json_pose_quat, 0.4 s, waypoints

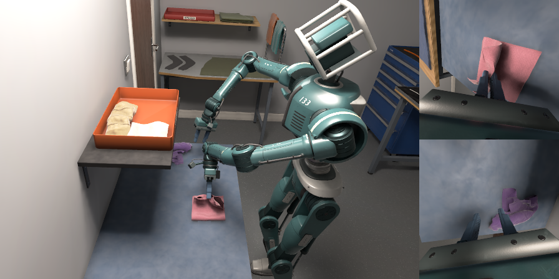R 480 -301 126, 27 9 -96, 91 31 28, 40. L 436 50 70, 1 60 -80, 0 -80 -60, 7. Base. Camera 506 1023 1028, -5 -83 -56, -100 2 6
{"right": {"position": [0.480, -0.301, 0.126], "rotation": [0.082, 0.577, 0.804, 0.116], "gripper": 0.040}, "left": {"position": [0.436, 0.050, 0.070], "rotation": [0.319, -0.948, 0.001, -0.004], "gripper": 0.007}, "base": [0.000, 0.000, 0.000]}

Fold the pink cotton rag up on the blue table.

{"left": {"position": [0.436, 0.031, 0.047], "rotation": [0.306, -0.952, 0.002, -0.006], "gripper": 0.008}}
